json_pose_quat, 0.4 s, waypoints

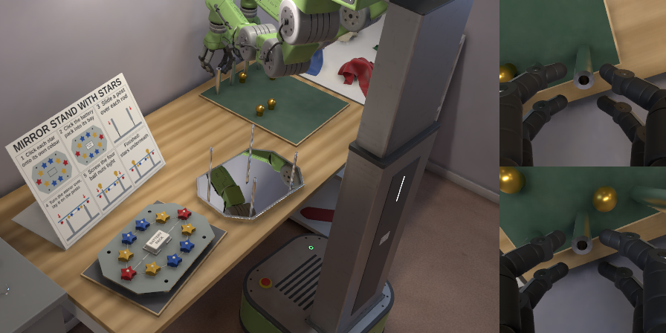R 616 -179 100, 0 0 -100, 28 96 0, 31, tips 18 -23 146, 18 24 147, -18 23 147, -18 -23 146. L 598 -20 100, 0 -1 -100, 28 96 -1, 30, tips 18 23 147, 18 -23 147, -18 -23 147, -18 24 147. Base. Camera -687 1255 1172, 50 -59 -64, -71 -70 8
{"right": {"position": [0.616, -0.179, 0.100], "rotation": [0.001, -0.139, -0.990, 0.001], "gripper": 0.031, "thumb": [0.018, -0.023, 0.146], "index": [0.018, 0.024, 0.147], "middle": [-0.018, 0.023, 0.147], "ring": [-0.018, -0.023, 0.146]}, "left": {"position": [0.598, -0.020, 0.100], "rotation": [0.001, 0.141, 0.990, -0.003], "gripper": 0.030, "thumb": [0.018, 0.023, 0.147], "index": [0.018, -0.023, 0.147], "middle": [-0.018, -0.023, 0.147], "ring": [-0.018, 0.024, 0.147]}, "base": [0.000, 0.000, 0.000]}

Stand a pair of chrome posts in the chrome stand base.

{"right": {"rotation": [0.000, -0.140, -0.990, 0.001], "gripper": 0.016, "thumb": [0.018, -0.014, 0.146], "index": [0.018, 0.014, 0.145], "middle": [-0.018, 0.014, 0.145], "ring": [-0.018, -0.014, 0.145]}, "left": {"gripper": 0.012, "thumb": [0.019, 0.014, 0.146], "index": [0.018, -0.015, 0.146], "middle": [-0.018, -0.015, 0.146], "ring": [-0.018, 0.014, 0.146]}}
